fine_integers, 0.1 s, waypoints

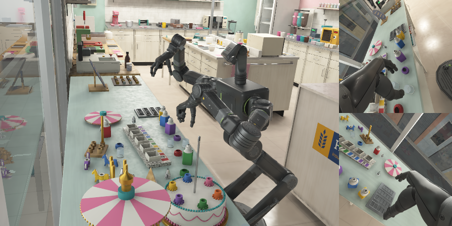R 353 -360 273, 0 0 -100, 100 0 0, 96, tips 15 -12 123, 23 106 124, 6 106 125, -10 40 66, -21 39 60. L 374 69 129, 0 0 -100, -29 96 0, 58, tips 15 -10 125, 24 -83 125, 7 -84 125, -10 -40 66, -21 -39 60. Base. Camera 1027 1415 724, -36 -87 -35, -93 37 5
35321,-36029,27258,-22197,-22196,-24,9600,1506,-1230,12298,2325,10552,12429,613,10632,12533,-961,3993,6590,-2089,3889,5969,37434,6905,12918,-4534,31068,27,5846,1504,-1007,12451,2372,-8338,12538,675,-8369,12530,-1000,-3983,6617,-2131,-3870,5957,0,0,0

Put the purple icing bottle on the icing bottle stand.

35288,-35997,27276,-22210,-22211,-11,9600,1492,-1200,12307,2262,10564,12424,544,10632,12532,-968,3998,6588,-2098,3864,6018,37408,6920,12918,-4696,31056,48,5873,1520,-966,12451,2373,-8340,12537,680,-8387,12532,-1003,-3987,6636,-2059,-3858,5943,533,-4746,167
